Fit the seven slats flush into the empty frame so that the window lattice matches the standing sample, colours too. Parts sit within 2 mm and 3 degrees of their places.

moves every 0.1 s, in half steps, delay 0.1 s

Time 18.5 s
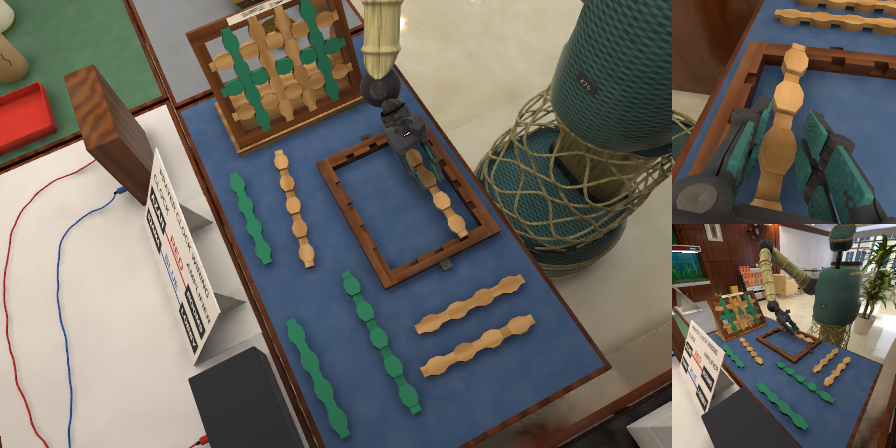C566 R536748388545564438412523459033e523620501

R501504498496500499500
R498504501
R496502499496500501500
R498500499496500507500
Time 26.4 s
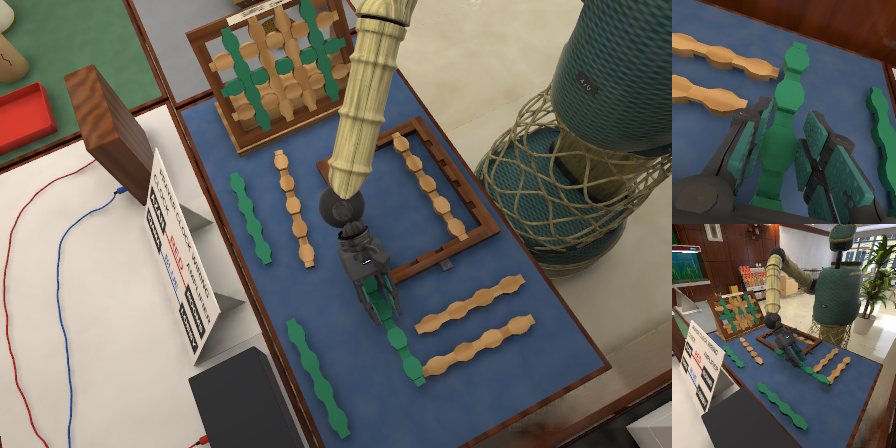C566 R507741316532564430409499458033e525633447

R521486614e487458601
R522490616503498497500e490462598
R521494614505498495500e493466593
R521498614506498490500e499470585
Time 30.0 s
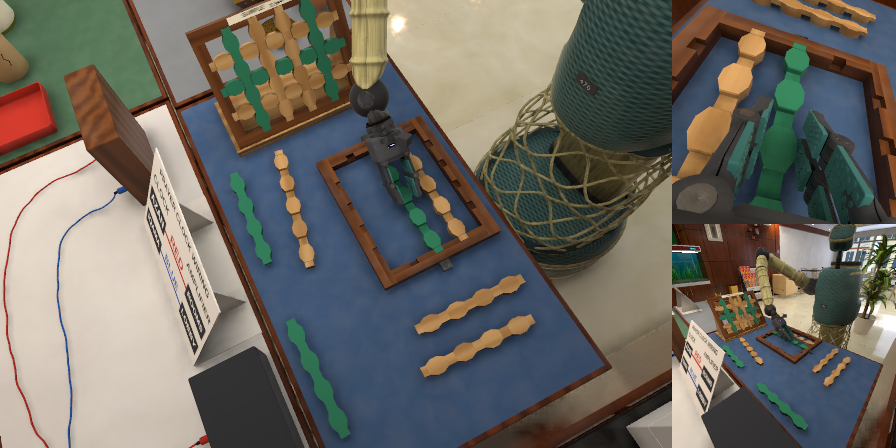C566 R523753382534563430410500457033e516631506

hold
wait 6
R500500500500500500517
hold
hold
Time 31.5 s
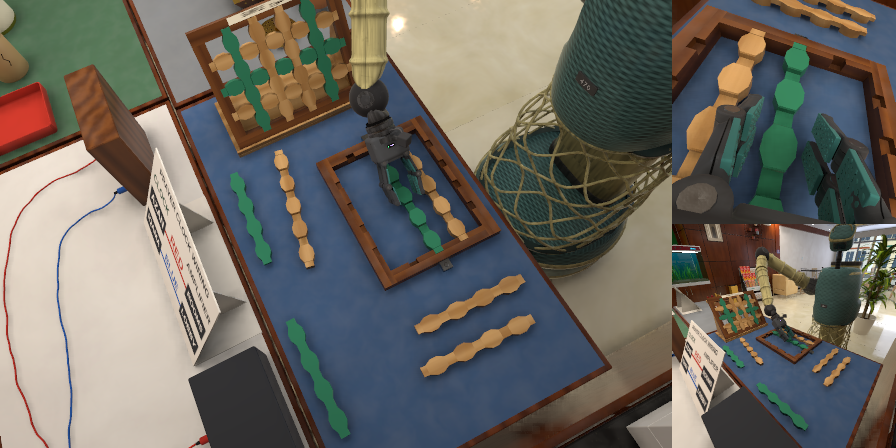C566 R523751382534563430410500457050e517629506

R460448496500504500500
R422448493500506500500
R393460493500508500500
R386472490500508500500
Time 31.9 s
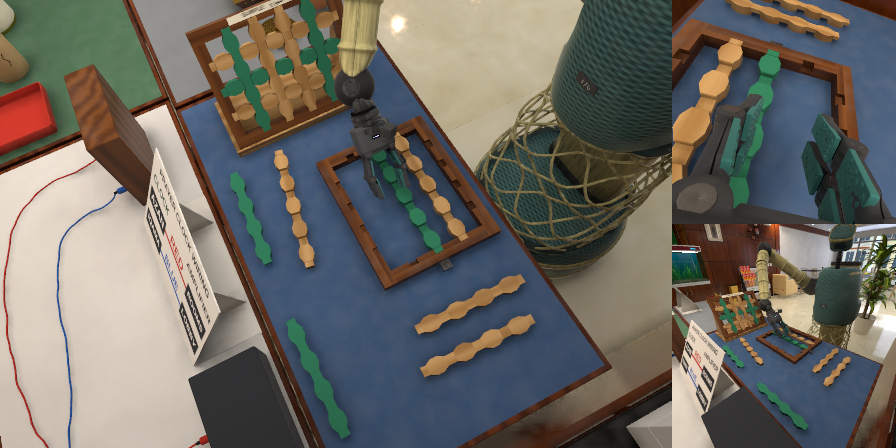C566 R508741381530564429408500461050e522622504

R382482489500510500500
R379490488501510502500
R379498488501510502500
R379500488500510500500
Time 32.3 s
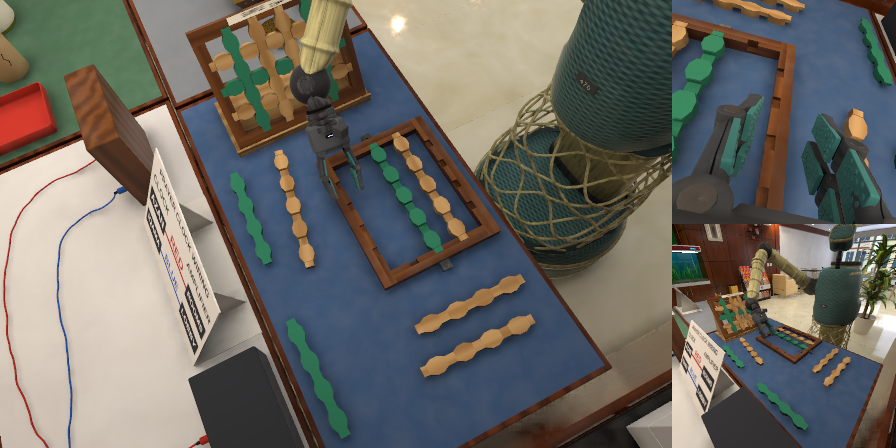C566 R482739379526564428406500467050e520625497

R382508489500510500500
R392514491501510502500
R422518493501508502500
R453518496499506502500
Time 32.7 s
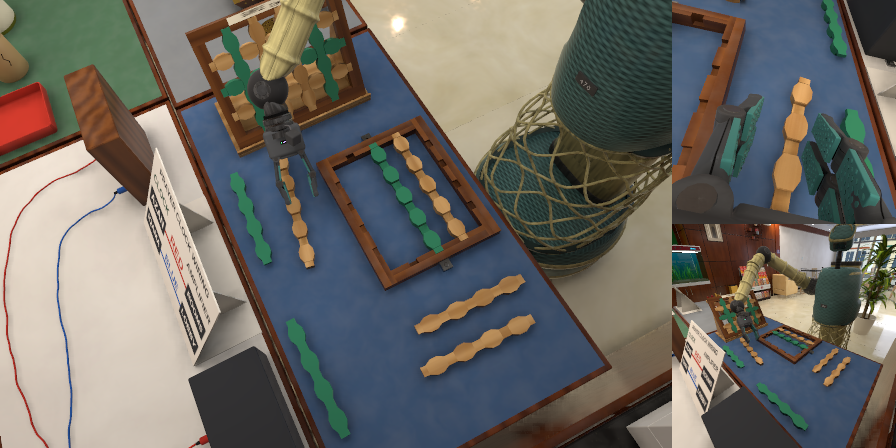C566 R459741378522565427404501472050e515632490

R481512497
hold
hold
hold
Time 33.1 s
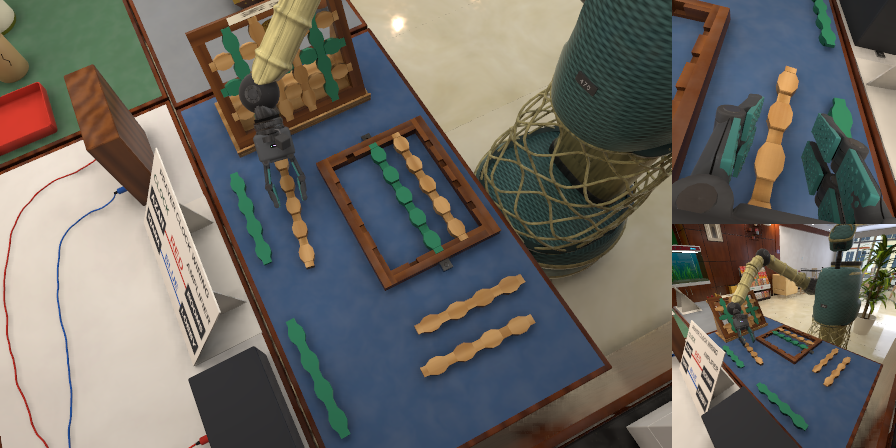C566 R457743378520564426404500473050e514635489

R500500500
hold
R501514502
R501538502
R499552502
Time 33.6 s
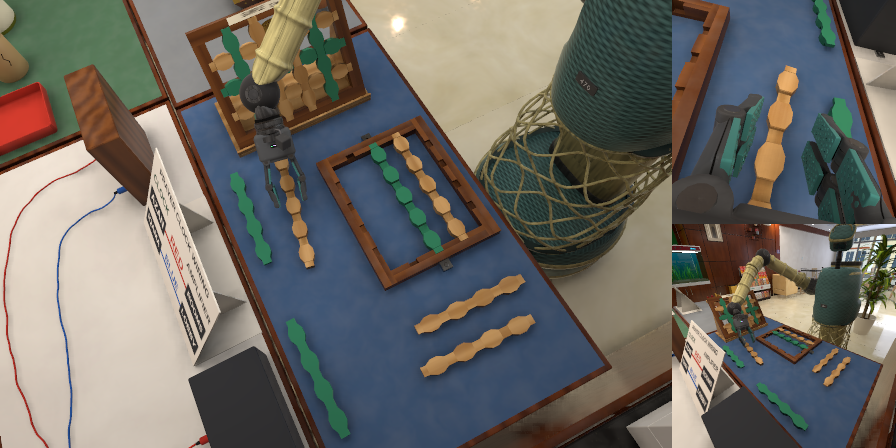C566 R457745378520564426404499474050e513637489

R499546502
R501530502
R502516499
R501508498
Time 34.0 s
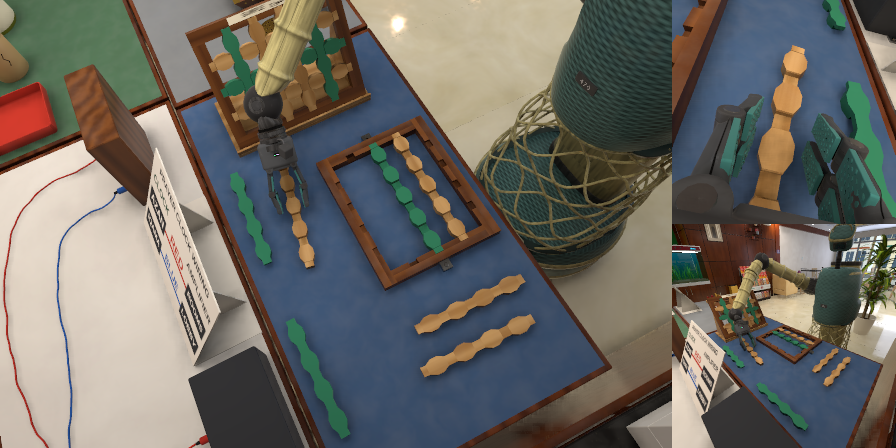C566 R456754378520564426404499474050e510642489

hold
hold
hold
R500500500
R500500500500500500460
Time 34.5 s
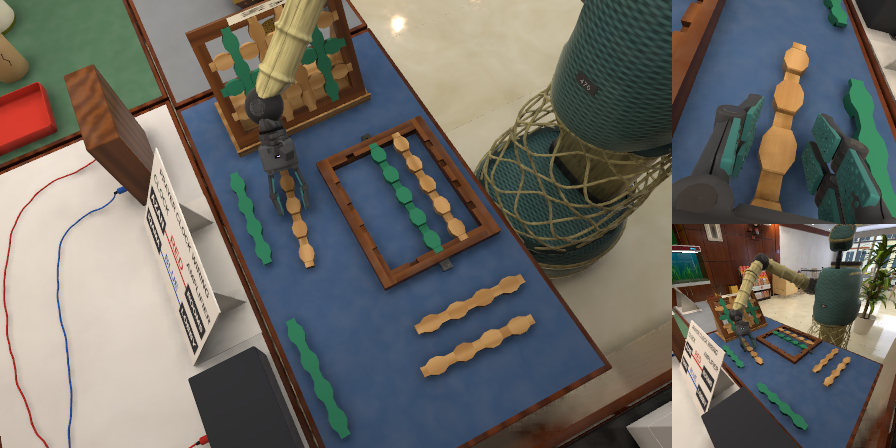C566 R456755378520564426404499474050e510642489

R500500500500500500460
R502500499500500500460
R502500499500500500466
hold
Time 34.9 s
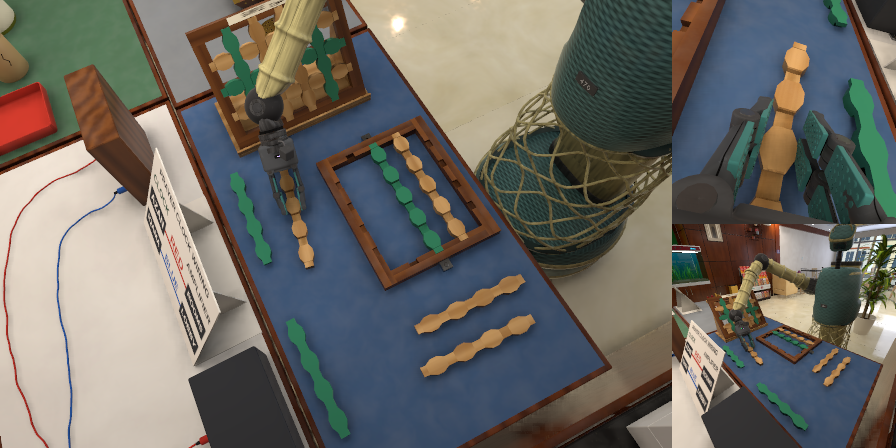C566 R456755378520564426404499474033e510642489

R500500500
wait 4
R500480500
R506458500
R536436497502496499500
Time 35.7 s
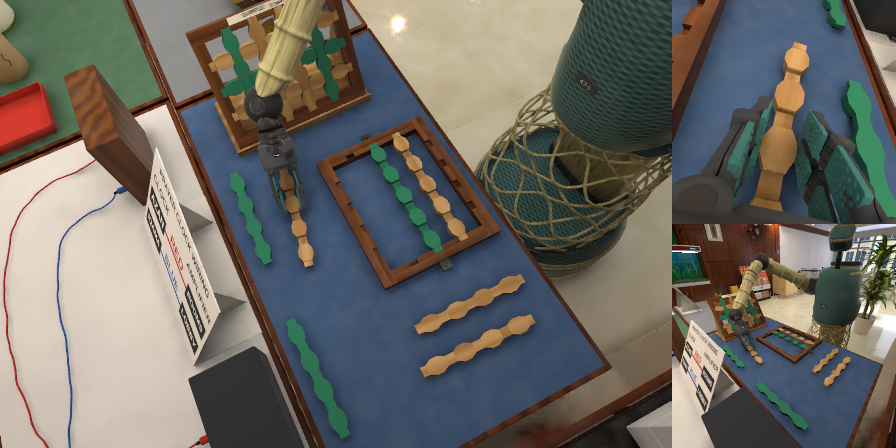C566 R457751378520564426404500474033e511639490

R571430494502492499500e532438521
R599444493500490500500e532442527
R616466495499488498500e530450521
R622484493503486489500e525460502
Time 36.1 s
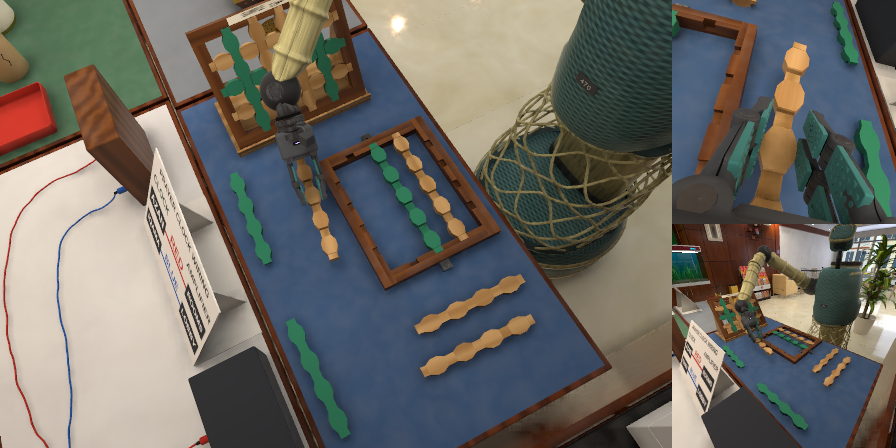C566 R476739377525564427405500468033e518627494

R624496491510486481500e522466482
R620510492512486476500
R610524494512488476500
R575532495510492481500
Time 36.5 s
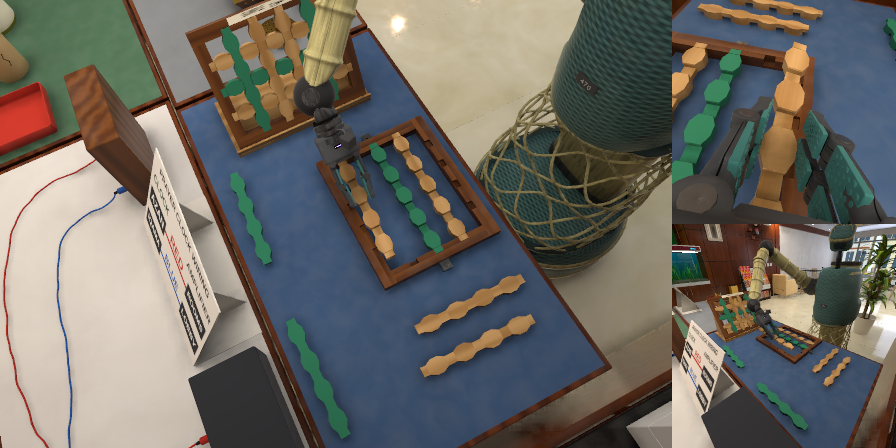C566 R501741375541564435410517460033e522622489

R540534496505494488500
R516522498
hold
hold
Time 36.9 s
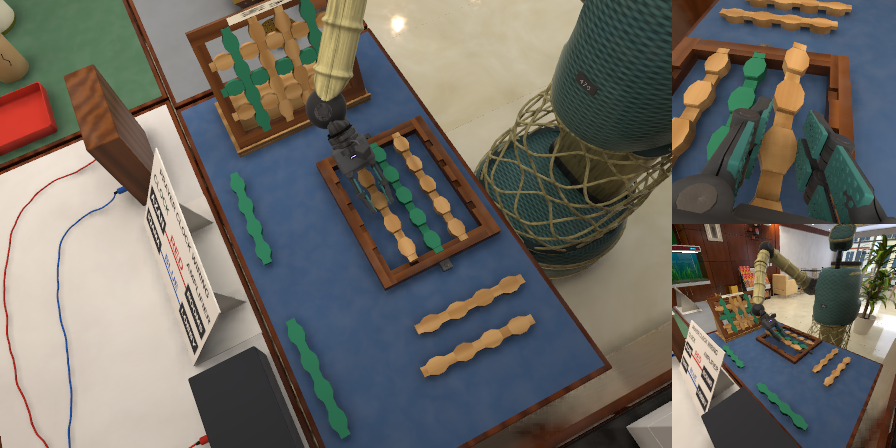C566 R507745374546563437412522458033e520624486

hold
hold
R500506500
R500510500501500502500
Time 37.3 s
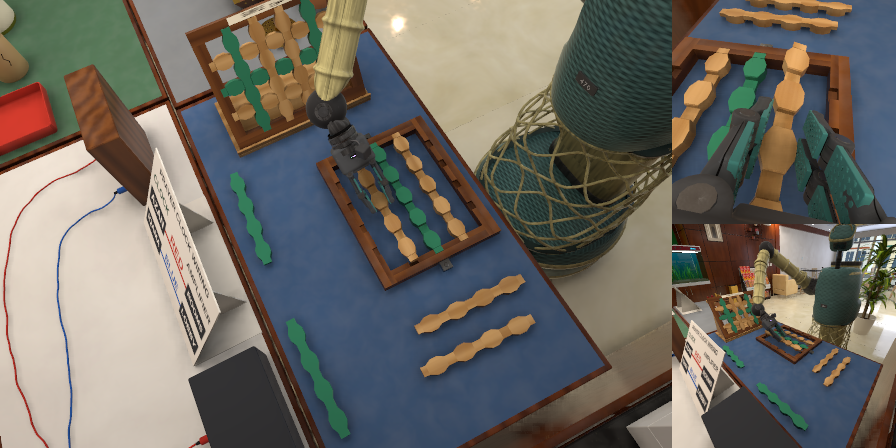C566 R507746374546563438412522458033e520624486

R500512500
R502510499
R503508497
R504504493
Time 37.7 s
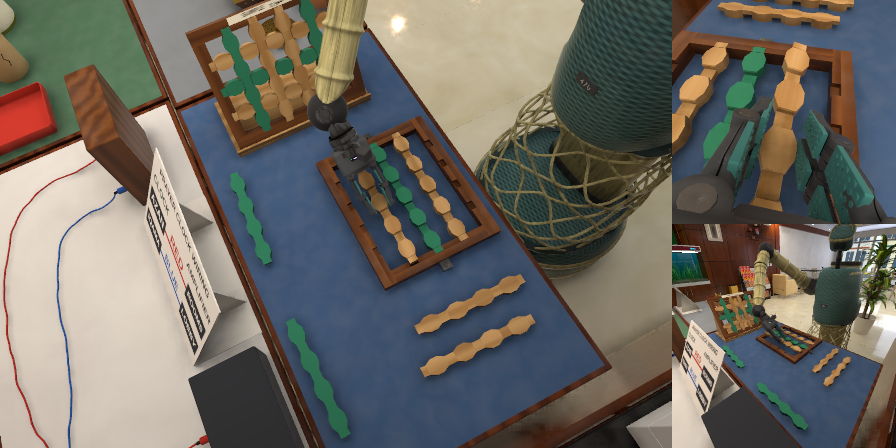C566 R507748374545564438412521458033e520625486

R503504495498500499500
R499504498
R496502499496500501500
R496500499497500503500
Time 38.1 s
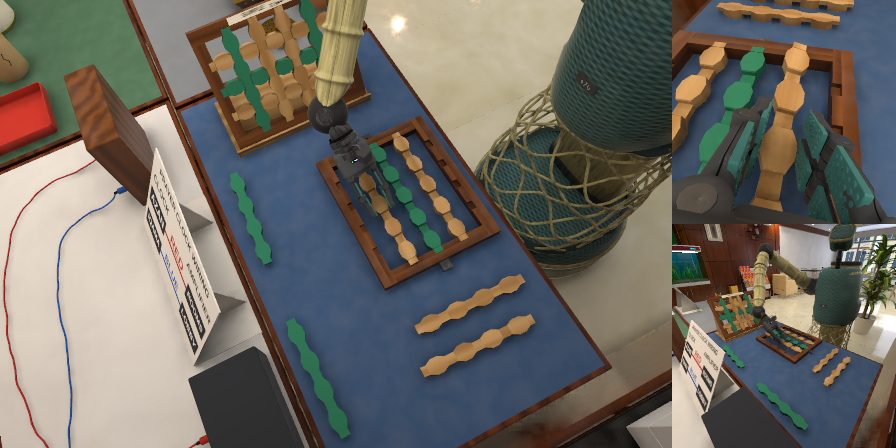C566 R507749374545563437412521458033e518627486

R500502500493500512500
R503504503489500521500
R503508505488500524500
R503512505491500521500
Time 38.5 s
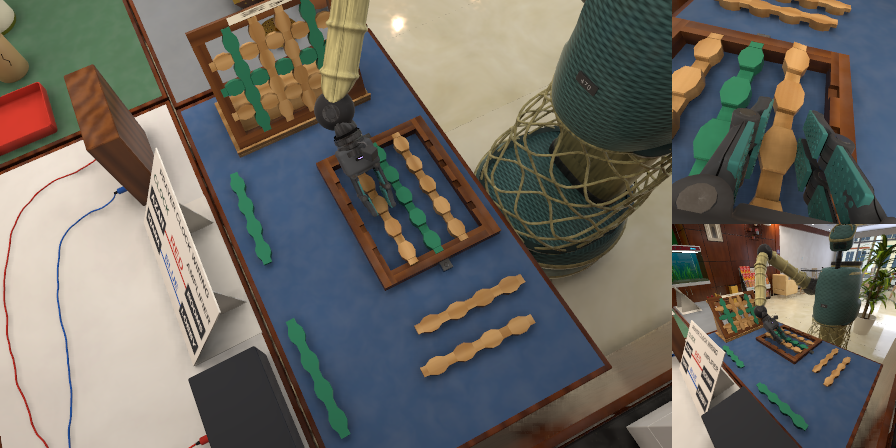C566 R508750374537564432410507457033e517628493

R503514503493500514500
R502514501496500507500
R501510502499500502500
hold
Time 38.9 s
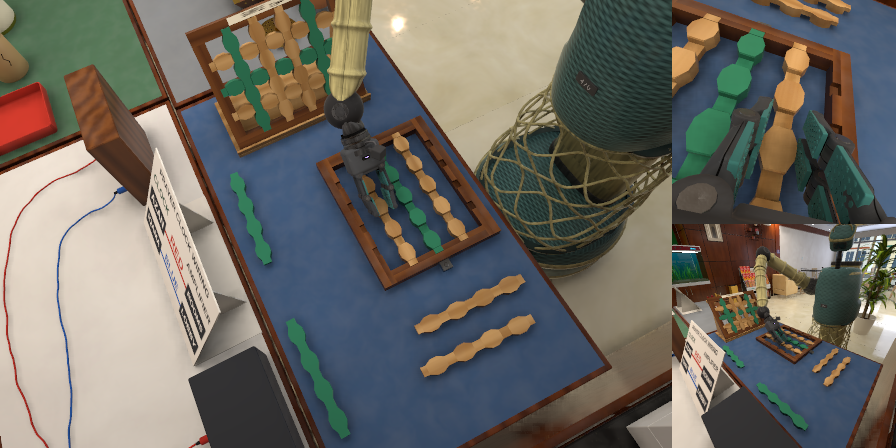C566 R508753374533564430410499457033e516631496

hold
R502498499500500500500
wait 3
R500500500500500500517
hold
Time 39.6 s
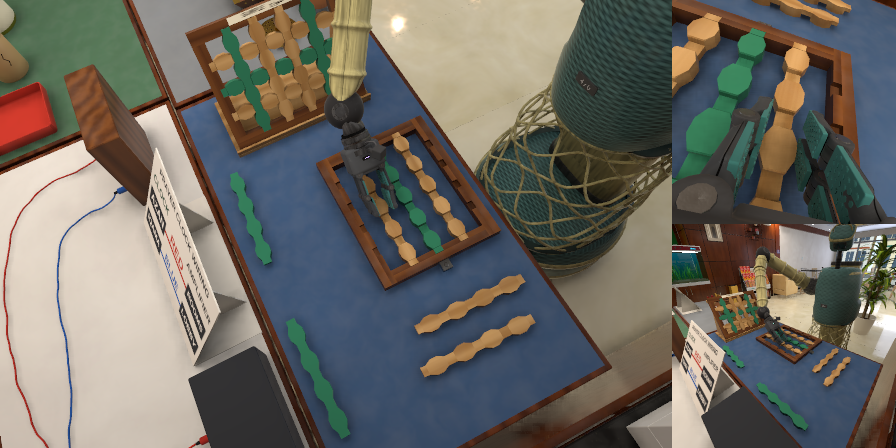C566 R509753375533564430410499457033e516631496

hold
hold
hold
hold
R500482500
